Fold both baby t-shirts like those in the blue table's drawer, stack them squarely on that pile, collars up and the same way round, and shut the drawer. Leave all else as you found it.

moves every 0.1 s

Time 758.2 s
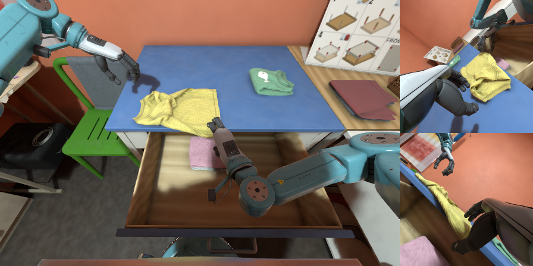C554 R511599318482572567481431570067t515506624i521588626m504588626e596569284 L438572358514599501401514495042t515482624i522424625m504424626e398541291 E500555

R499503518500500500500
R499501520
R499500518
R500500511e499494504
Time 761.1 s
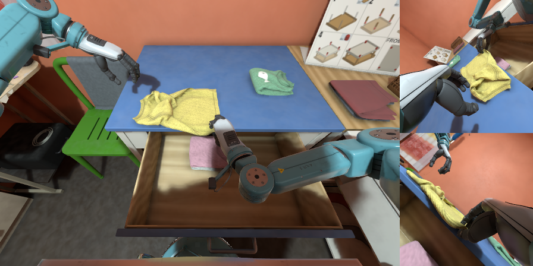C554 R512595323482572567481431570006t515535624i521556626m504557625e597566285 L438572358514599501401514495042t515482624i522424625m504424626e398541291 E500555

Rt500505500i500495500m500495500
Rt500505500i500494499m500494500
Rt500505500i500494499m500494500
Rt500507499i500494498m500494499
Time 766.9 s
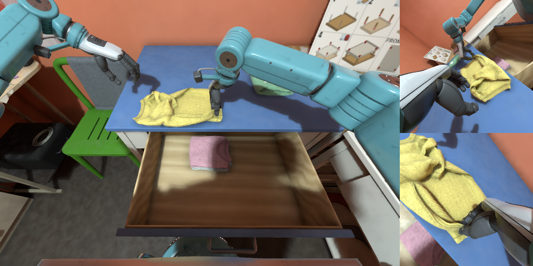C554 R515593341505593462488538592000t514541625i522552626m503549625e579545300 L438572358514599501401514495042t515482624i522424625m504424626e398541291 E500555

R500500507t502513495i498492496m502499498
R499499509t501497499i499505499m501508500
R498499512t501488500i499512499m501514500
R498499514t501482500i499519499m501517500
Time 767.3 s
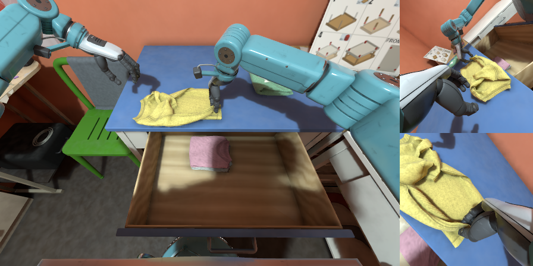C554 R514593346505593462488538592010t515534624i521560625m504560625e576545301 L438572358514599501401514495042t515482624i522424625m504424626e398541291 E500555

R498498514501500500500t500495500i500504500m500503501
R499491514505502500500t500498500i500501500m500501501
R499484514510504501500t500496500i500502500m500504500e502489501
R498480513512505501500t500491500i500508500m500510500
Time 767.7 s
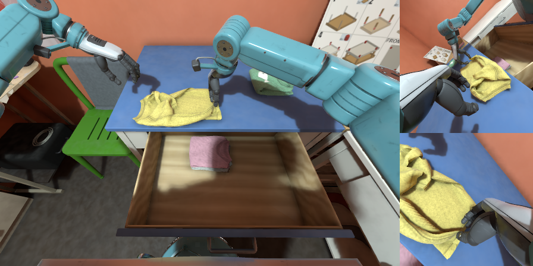C554 R514588352503596471491529595025t515527624i521567625m504566625e575542301 L438572358514599501401514494042t515482624i522424625m504424626e398541291 E500555

R498482514512504501500t500499500i500501500m500502500
R498490522512505501500t500496500i500503500m500504500
R498498530512505501500t500496500i500504500m500504500
R498502533512505500500
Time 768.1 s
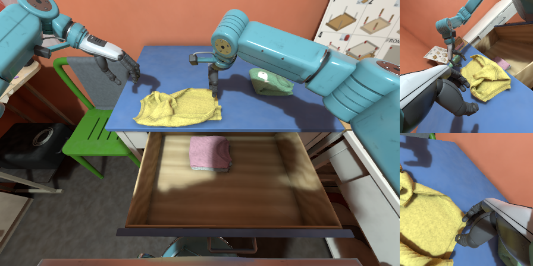C554 R513585362501599487498513599036t515522624i521572625m504573626e573540302 L438572358514599501401514495042t515482624i522424625m504424626e398541291 E500555

R497503531512504500500
R498502520508503500500
hold
hold
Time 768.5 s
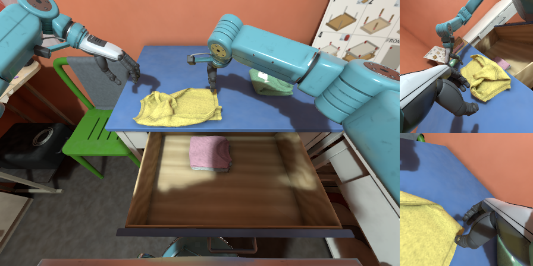C554 R512585370500600496501504600039t515520624i521574625m504574626e570541302 L438572358514599501401514495042t515482624i522424625m504424626e398541291 E500555

R500501500
hold
hold
hold
R498509506
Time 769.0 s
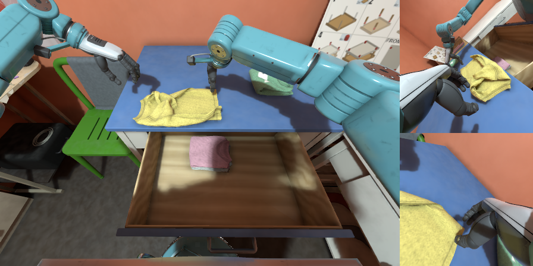C554 R512586370500600496501504600039t515520624i521574625m504574626e570541302 L438572358514599501401514495042t515482624i522424625m504424626e398541291 E500555

R497519511
R498525509
R500522503t500501500i500499500m500499500e499508499
R500514499
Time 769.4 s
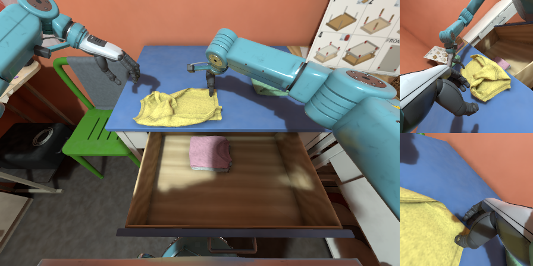C554 R511594373501600496501504600039t515520624i521574625m504574626e567545302 L438572358514599501401514495042t515482624i522424625m504424626e398541291 E500555

R500505498t500503500i500497500m500497500
R500503497t500505500m500498500
R500503496t501511498i500493499m500496499
R499503495t502519495i500486497m500493498
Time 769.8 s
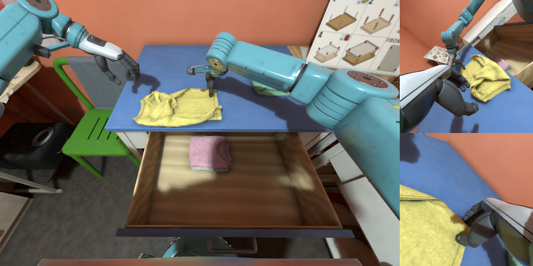C554 R511595372500600497501503600032t515526624i521573626m504571625e568545302 L438572358514599501401514495042t515482624i522424625m504424626e398541291 E500555

R500503495t502519495i499484497m500493498
R500502496t502521492i499483495m500491497
R500501497500500500500t501514495m500493498
R500500497t500506499i500495499m500495500
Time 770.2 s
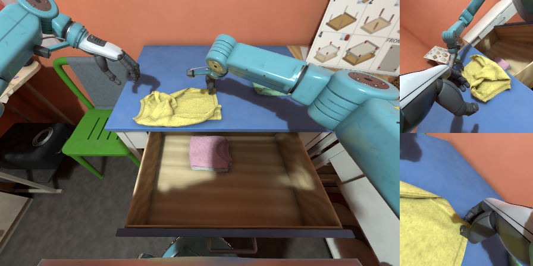C554 R511595370500600496501504600001t517544619i520558622m504562623e569545302 L438572358514599501401514494042t515482624i522424625m504424626e398541291 E500555

R501500497t500504500m500498501
R500500497t500502500i500495499
R500501497t499500501i500495500m500499501
R500501497t499498502i500497500
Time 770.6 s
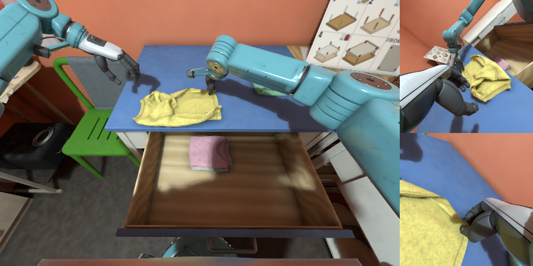C554 R511595369500600497501503600000t517544620i521559624m504559623e570546302 L438572358514599501401514495042t515482624i522424625m504424626e398541291 E500555

R500501497t499496502i500498500m500500501
Rt499496502i500499500
Rt499496501
Rt499496501i500500501
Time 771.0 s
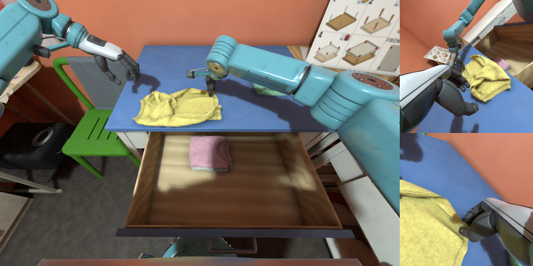C554 R511595369500600497502503600004t516540622i521558624m504559624e570546302 L438572358514599501401514495042t515482624i522424625m504424626e398541291 E500555

Rt500504499i500495499m500497500
Rt502516494i500488496m500493498
Rt503527487i499480491m500490496
Rt503526487i499481491m500491496
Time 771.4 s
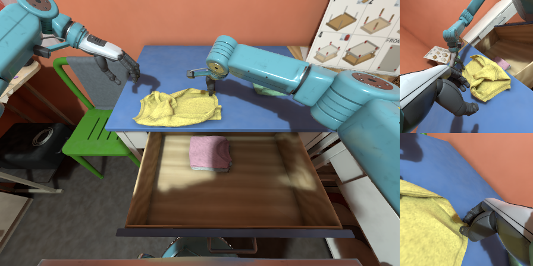C554 R511595369500600497501503600000t516543622i520557624m504555624e570546302 L438572358514599501401514495042t515482624i522424625m504424626e398541291 E500555

hold
Ri502480491m501492496
Rt505526486
Rt505526486
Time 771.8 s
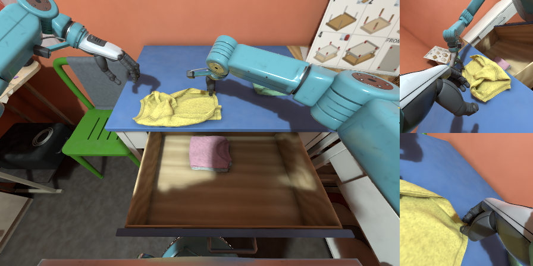C554 R511595369500600497501503600000t515544622i522556624m504554623e570546302 L438572358514599501401514495042t515482624i522424625m504424626e398541291 E500555

R499498499501500500500
R499491497504500500500i497480491m500492496
R500485497507500500500
R501483497507500500500
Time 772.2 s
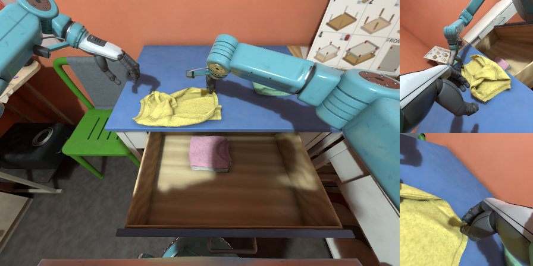C554 R511591368500600503502497600000t515544622i523555625m504554623e572545301 L438572358514599501401514495042t515482624i522424625m504424626e398541291 E500555

R500487497505500500500t504526486m501492496
R500493499503500500500
hold
Rm500491496
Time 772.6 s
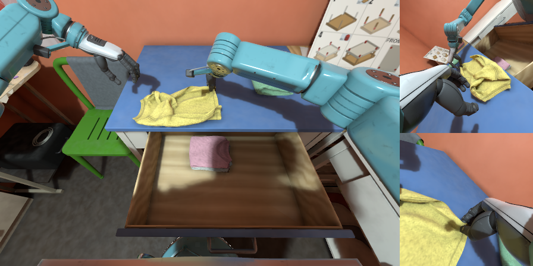C554 R511588367500600507502493600000t515544622i523555625m505554623e574544301 L438572358514599501401514495042t515482624i522424625m504424626e398541291 E500555

hold
hold
Ri496480490
R500500499501499500500
R501498495505499500500
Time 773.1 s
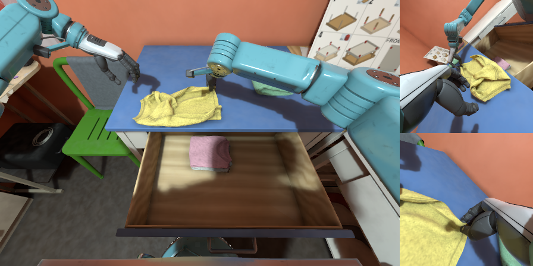C554 R511588367500600508501492600000t515545622i524554624m503553624e574544301 L438572358514599501401514495042t515482624i522424625m504424626e398541291 E500555

R502497491509498500500t504526486i496481491
R502496489511498500500
R502496488512498500500e516501496
R503500487513498500500i499480490
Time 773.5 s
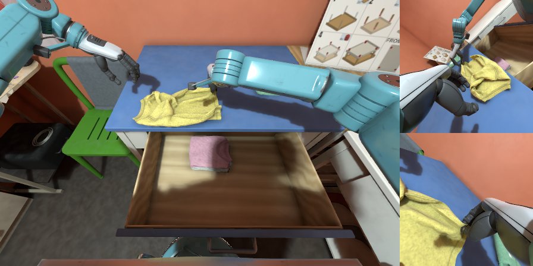C554 R512586363500597524498476597000t513545622i520554625m503553624e580545299 L438572358514599501401514494042t515482624i522424625m504424626e398541291 E500555

R503503487514497501500t506527486
R503505486514497501500
R502506486514498501500
R502507488511498501500m502491496
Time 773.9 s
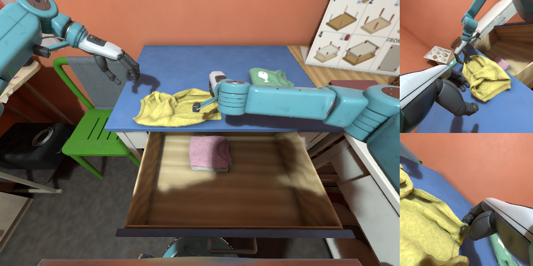C554 R513588358497590543495457590000t514545622i521554625m503553624e586549297 L438572358514599501401514495042t515482624i522424625m504424626e398541291 E500555

R502510490508498500500i498479490
R502510492507499500500
R502509493507499500500
R501506495m500490495
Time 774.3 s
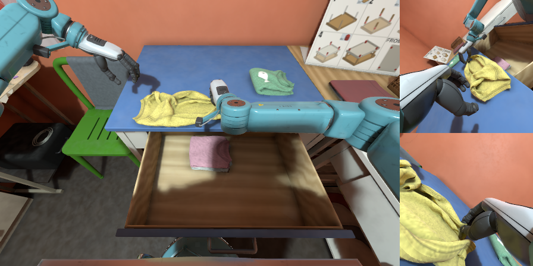C554 R514591355496585552493448585000t515545622i522554625m505553624e589554294 L438572358514599501401514495042t515482624i522424625m504424626e398541291 E500555

R501503498502500500500e501499499
hold
Rt505528485
hold
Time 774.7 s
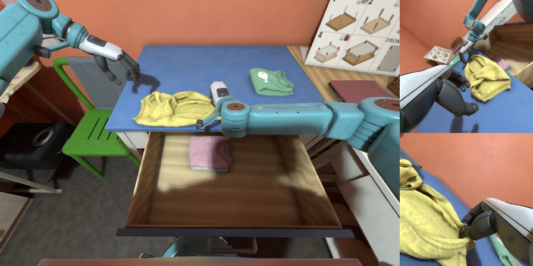C554 R514592355496585553493447585000t514545622i521554625m504553624e589554294 L438572358514599501401514494042t515482624i522424625m504424626e398541291 E500555

R500500499
R501499497
R501499496t504524487i498482491m500492496
Rt502509495i499493496m500499498
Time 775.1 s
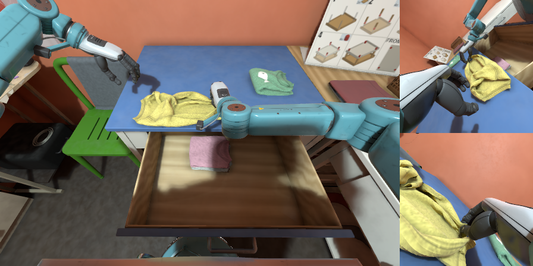C554 R514592354497585553493447585000t515544622i523554625m504553624e589554294 L438572358514599501401514495042t515482624i522424625m504424626e398541291 E500555

R500498496t501495501i499502500m500505501
R501495493t500483502i499511501m500513501
R502493491t501480502i499513500m500514501
R502492490t501486501i499510500m500509500
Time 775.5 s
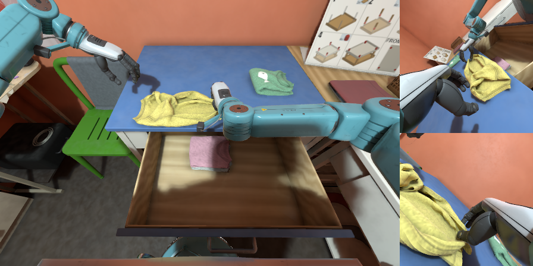C554 R515590351496585553493447585023t515528624i521565625m504566625e590554294 L438572358514599501401514495042t515482624i522424625m504424626e398541291 E500555

R501489490498497500500t500497500i500502500m500501500
R501483490495491499500t500497500i500503500m500502500
R500478489492486499500
R500477488491484499500e522473494
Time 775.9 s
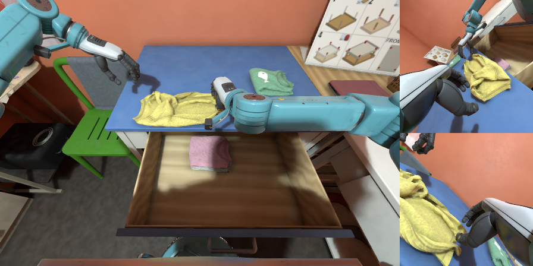C554 R514583346491589545481454587030t515524624i521569625m504569625e596549292 L438572358514599501401514495042t515482624i522424625m504424626e398541291 E500555

R499480485492483498500t500496500i500505500m500505500e520474493
R496485481493483497500t500496500e516479493
R494490478494482497500e513483493
R492492478494482497500
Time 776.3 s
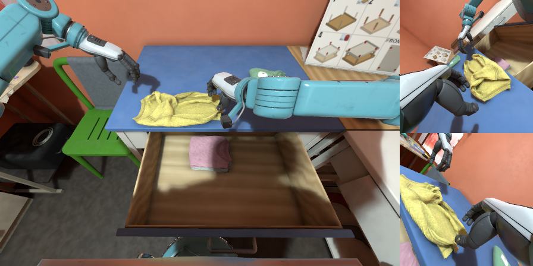C554 R512577338485593533458463583038t515521624i521573625m504573625e603540290 L438572358514599501401514495042t515482624i522424625m504424626e398541291 E500555

R493493478494482496500
R493492478494482496500
R493492477494482497500
R492492478494482497500
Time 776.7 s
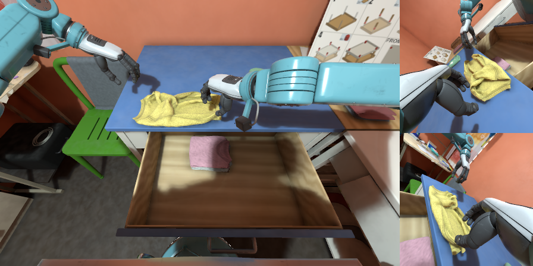C554 R509574328482596521436472572038t515520624i521574625m504573625e606534288 L438572358514599501401514495042t515482624i522424625m504424626e398541291 E500555

R494494483495486497500
R497497491497492499500
hold
R500500500500500500500
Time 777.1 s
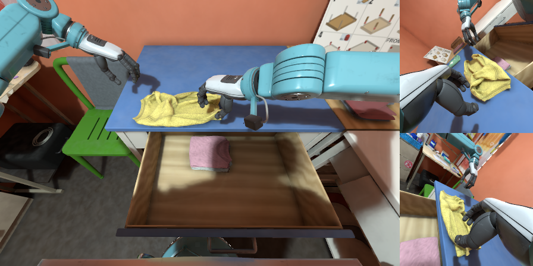C554 R508573324482597516428476565038t515520624i521574625m504573625e606531287 L438572358514599501401514494042t515482624i522424625m504424626e398541291 E500555

hold
hold
R498502511497506498500t500498500i500502500m500502500
R496504523494511496500e481492513
